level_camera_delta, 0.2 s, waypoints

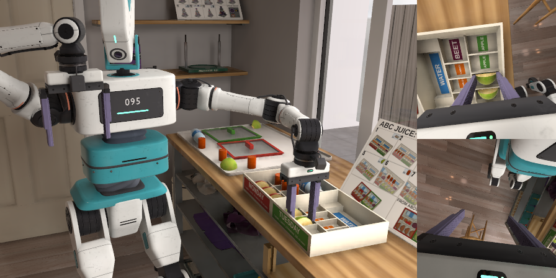R -324 296 987, 0 100 0, 88 0 48, 128. L 265 553 1050, 0 100 0, -94 0 -34, 58. Base. Camera 1394, 0 29 96, 100 0 0

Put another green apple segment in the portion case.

R500500500 L500492500500500500500 B500500500
